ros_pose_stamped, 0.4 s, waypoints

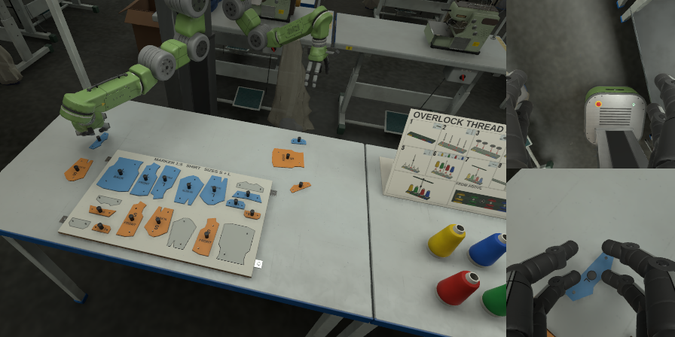R -73 -591 66, -53 33 -78, 53 85 0, 23, tips 18 -20 147, 18 20 146, -18 20 146, -18 -19 146. L 467 195 85, 18 0 -98, 0 -100 0, 126, tips 18 74 147, 18 -74 147, -18 -74 147, -18 74 147. Base. Camera 833 -1021 826, -31 58 -75, 85 53 6
right_pose: {position: {x: -0.0733, y: -0.5906, z: 0.0662}, orientation: {x: -0.259, y: -0.906, z: -0.093, w: 0.321}}
right_gripper: {position: 0.0234}
right_thumb: {thumb_x: 0.0184, thumb_y: -0.0198, thumb_z: 0.1466}
right_index: {index_x: 0.0184, index_y: 0.0196, index_z: 0.1464}
right_middle: {middle_x: -0.0184, middle_y: 0.0196, middle_z: 0.1463}
right_ring: {ring_x: -0.0184, ring_y: -0.0194, ring_z: 0.1463}
left_pose: {position: {x: 0.4667, y: 0.1949, z: 0.0852}, orientation: {x: 0.996, y: -0.002, z: 0.089, w: 0.001}}
left_gripper: {position: 0.1261}
left_thumb: {thumb_x: 0.0184, thumb_y: 0.0740, thumb_z: 0.1466}
left_index: {index_x: 0.0184, index_y: -0.0741, index_z: 0.1465}
left_middle: {middle_x: -0.0184, middle_y: -0.0741, middle_z: 0.1465}
left_ring: {ring_x: -0.0184, ring_y: 0.0741, ring_z: 0.1465}
base: {forward: 0.0000, left: 0.0000, turn_left: 0.000}

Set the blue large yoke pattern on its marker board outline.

right_pose: {position: {x: -0.0759, y: -0.5880, z: 0.0405}, orientation: {x: -0.254, y: -0.905, z: -0.094, w: 0.327}}
right_gripper: {position: 0.0237}
right_thumb: {thumb_x: 0.0184, thumb_y: -0.0200, thumb_z: 0.1463}
right_index: {index_x: 0.0184, index_y: 0.0199, index_z: 0.1465}
right_middle: {middle_x: -0.0184, middle_y: 0.0199, middle_z: 0.1464}
right_ring: {ring_x: -0.0184, ring_y: -0.0197, ring_z: 0.1464}
left_pose: {position: {x: 0.4667, y: 0.1946, z: 0.0852}, orientation: {x: 0.996, y: -0.002, z: 0.089, w: 0.001}}
base: {forward: -0.0002, left: -0.0001, turn_left: 0.000}
